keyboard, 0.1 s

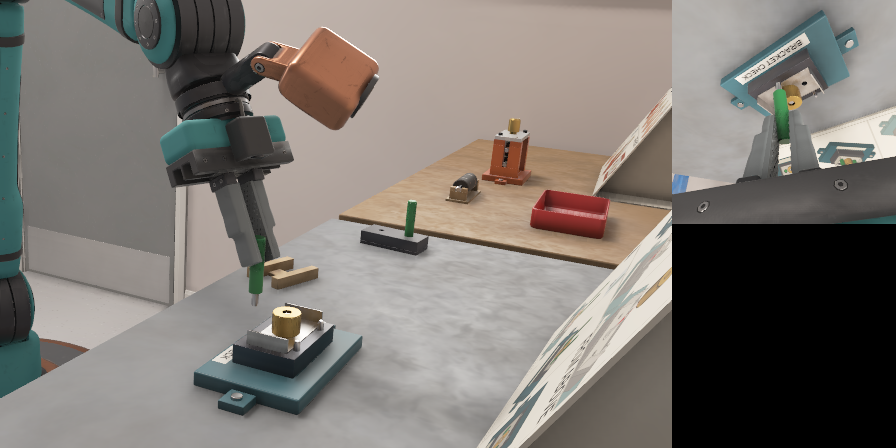R -55 202 627, 36 87 -33, 69 -1 72, 12. Camera 307, 2 26 96, 100 -8 0

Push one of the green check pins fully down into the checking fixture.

> d5 f2 s5 l1 x12
